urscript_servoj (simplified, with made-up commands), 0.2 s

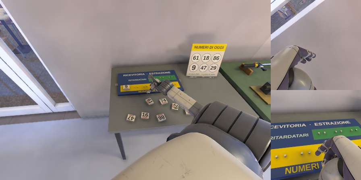R joints -13 41 9 99 16 -48 82, 502 -507 72, 46 24 -85, 47 -89 0, 39, tips 15 10 125, 15 84 125, 6 43 74, -10 40 66, -21 39 59. L joints 42 24 -17 129 -138 55 -73, 528 48 594, 21 -97 11, -98 -21 -4, 96, tips 15 12 123, 21 -106 124, 4 -106 125, -13 -107 122, -28 -104 102. Torso joints 920. Base. Head -40 48. Camera 111 -50 712, 52 -43 -74, -64 -77 0
right: servoj([-0.2269, 0.7103, 0.1549, 1.7222, 0.2709, -0.8445, 1.4349])
right: rq_move(152)
right: set_thumb([0.015, 0.010, 0.125])
right: set_index([0.015, 0.084, 0.125])
right: set_middle([0.006, 0.043, 0.074])
right: set_ring([-0.010, 0.040, 0.066])
right: set_little([-0.021, 0.039, 0.059])
left: servoj([0.7365, 0.4261, -0.2990, 2.2514, -2.4165, 0.9640, -1.2823])
left: rq_move(0)
left: set_thumb([0.015, 0.012, 0.123])
left: set_index([0.021, -0.106, 0.124])
left: set_middle([0.004, -0.106, 0.125])
left: set_ring([-0.013, -0.107, 0.122])
left: set_little([-0.028, -0.104, 0.102])
set_torso([0.920])
set_base([0.000, 0.000, 0.0000])
set_head([-0.6905, 0.8386])

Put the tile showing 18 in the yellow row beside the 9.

right: servoj([-0.3649, 0.6427, 0.2934, 1.7854, 0.1895, -0.8479, 1.5354])
right: set_thumb([0.015, 0.009, 0.125])
right: set_middle([0.006, 0.044, 0.074])
right: set_ring([-0.010, 0.040, 0.065])
left: servoj([0.7337, 0.4264, -0.2988, 2.2518, -2.4176, 0.9624, -1.2828])
set_base([0.000, 0.000, -0.0001])
